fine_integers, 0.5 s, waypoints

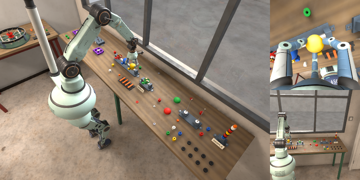R 499 -20 89, 1 0 -100, -80 -60 -1, 48, tips 0 -32 146, 27 16 146, -28 15 146. Base. Camera -192 -851 1021, 42 49 -76, 76 -65 0
49867,-2022,8882,-28041,14087,-181,4754,0,-3207,14645,2703,1605,14598,-2790,1527,14646,0,0,0

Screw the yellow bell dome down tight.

49893,-2009,8876,-23668,20667,-164,3314,0,-2216,14396,1669,996,14273,-1727,623,14246,-2,17,1
